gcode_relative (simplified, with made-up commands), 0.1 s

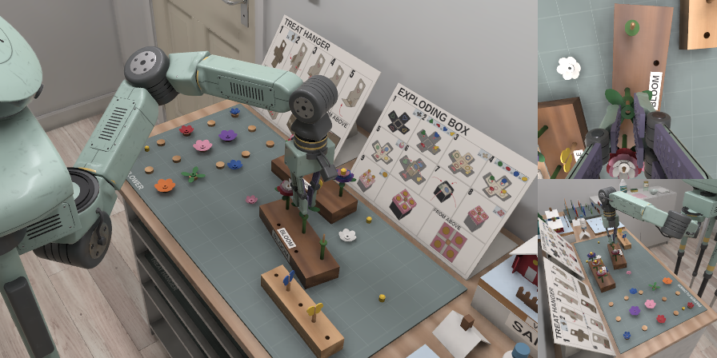R 664 -139 134, 0 0 -100, -99 14 0, 12. Base. Camera 78 -826 955, 44 62 -65, 82 -57 1

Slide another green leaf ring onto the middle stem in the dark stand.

G91 G1 X-0.1 Y-0.1 Z-5.7 A0.0 B0.0 C0.0 S9.9
